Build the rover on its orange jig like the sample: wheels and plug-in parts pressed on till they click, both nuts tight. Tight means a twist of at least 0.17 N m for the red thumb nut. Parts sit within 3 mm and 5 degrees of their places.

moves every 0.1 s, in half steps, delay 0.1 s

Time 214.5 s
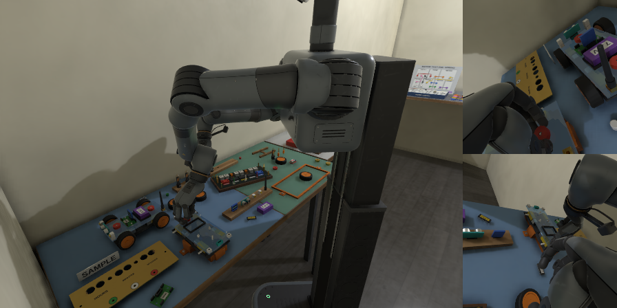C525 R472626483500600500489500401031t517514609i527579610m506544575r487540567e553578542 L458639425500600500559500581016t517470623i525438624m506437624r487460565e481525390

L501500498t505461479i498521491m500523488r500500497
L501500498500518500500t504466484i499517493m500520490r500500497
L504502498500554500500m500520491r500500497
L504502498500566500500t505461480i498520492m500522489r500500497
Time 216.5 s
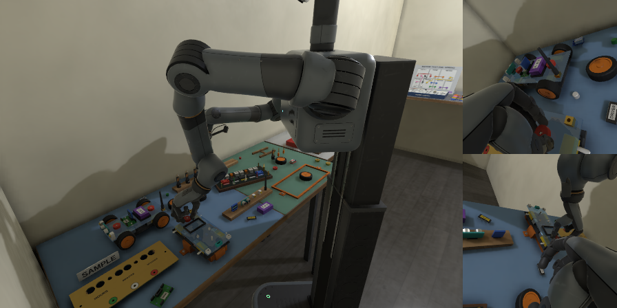C525 R472625483500600500489500401031t517514609i527579610m506544575r487540567e553578542 L458639425499600500600501503013t520468623i525437624m506439624r486457556e481512388

hold
L498502499500476500500
L497502501500454500500t502454472
L498502499498464499500
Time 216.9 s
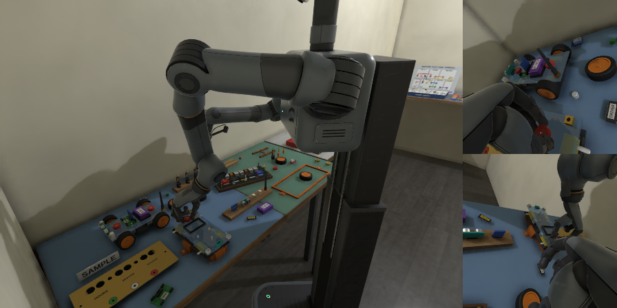C525 R472625483500600500489500401031t517514609i527579610m506544575r487540567e553578542 L458639425499600500600501509014t519468623i525437624m506439624r486457556e481513388

hold
hold
hold
Lt504464483i498520492m500520491
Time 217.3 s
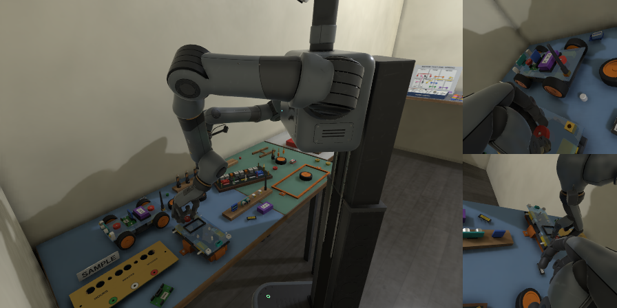C525 R472626483500600500489500401031t517514609i527579610m506544575r487540567e553578542 L458639426500600499597501524014t515468622i525438624m506437624r486457556e481515389

Lt501486496i499507498m500507497
Lt500501500i500499500m500499500
L499504497
Lt500501499i500498500m500498500
Lt500501499i500498500m500498500
